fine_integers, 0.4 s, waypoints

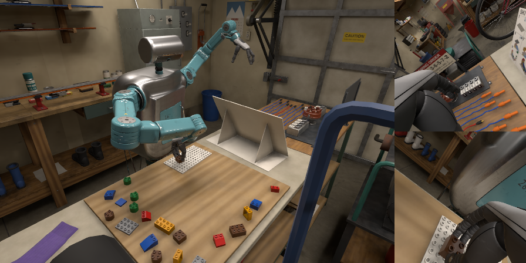R 303 -188 76, 0 0 -100, -92 40 0, 25, tips 15 27 124, 23 66 126, 6 67 125. L 347 478 407, 0 0 -100, -100 0 0, 96, tips 15 12 123, 21 -106 124, 4 -106 125. Base. Camera 795 -937 657, -42 79 -45, 88 48 1
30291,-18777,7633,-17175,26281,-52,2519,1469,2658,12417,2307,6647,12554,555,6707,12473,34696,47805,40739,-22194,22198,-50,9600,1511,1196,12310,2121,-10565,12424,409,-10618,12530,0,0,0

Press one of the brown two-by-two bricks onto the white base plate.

27931,-19090,6310,-19411,24690,57,1018,1904,6287,10913,2080,4630,11853,519,5118,11805,34714,47811,40714,-22175,22187,-82,9600,1511,1196,12310,2121,-10565,12424,409,-10618,12530,1,2,1
